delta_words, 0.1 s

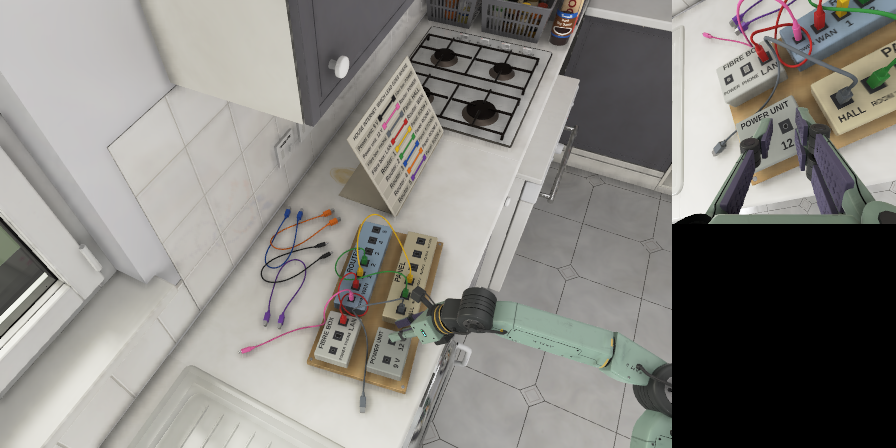R 88 1095 525, -56 80 21, 65 27 71, 26. Base. Camera 1197, -5 79 61, 100 6 0

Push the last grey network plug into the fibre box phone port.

R left 42 down 1 near 38 tipnear 14 cw 12 tipright 13
